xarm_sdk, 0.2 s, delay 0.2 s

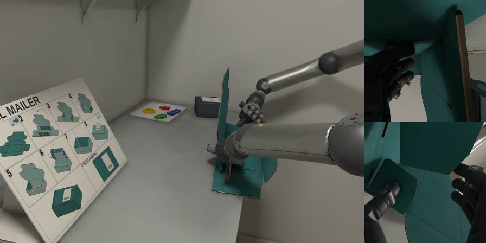R 537 -246 928, 10 98 -16, -60 19 77, 76, tips 0 -47 145, 23 46 147, 0 46 146, -23 46 146. L 583 -47 886, 24 -83 -51, 97 19 16, 34, tips 0 29 145, 23 -22 143, 0 -23 146, -23 -23 146. Base. Camera 494 920 1325, 23 -92 -33, -96 -26 7
right.set_servo_cartesian([536.8, -246.4, 928.5, 102.1, 37.8, -178.5])
right.set_gripper_position(512)
right.move_thumb(0.0, -47.3, 144.8)
right.move_index(23.0, 46.3, 146.8)
right.move_middle(0.0, 46.3, 146.3)
right.move_ring(-23.0, 46.2, 146.4)
left.set_servo_cartesian([582.8, -46.5, 886.1, 162.8, 58.0, 86.2])
left.set_gripper_position(228)
left.move_thumb(0.0, 28.6, 144.7)
left.move_index(23.0, -22.1, 142.5)
left.move_middle(0.0, -23.0, 146.1)
left.move_ring(-23.0, -23.2, 146.0)
base.move(0.0, 0.0, 0.0)

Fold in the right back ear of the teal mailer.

right.set_servo_cartesian([538.1, -270.2, 927.2, 101.9, 37.6, -178.4])
right.set_gripper_position(516)
right.move_thumb(0.0, -47.5, 145.1)
right.move_index(23.0, 46.0, 146.8)
right.move_middle(0.0, 46.3, 146.2)
right.move_ring(-23.0, 46.1, 146.5)
left.set_servo_cartesian([583.4, -42.6, 863.4, 162.1, 56.9, 86.2])
left.set_gripper_position(234)
left.move_thumb(0.0, 27.9, 144.6)
left.move_index(23.0, -24.7, 146.1)
left.move_middle(0.0, -25.0, 146.1)
left.move_ring(-23.0, -24.3, 146.0)
base.move(-0.1, 0.1, 0.0)
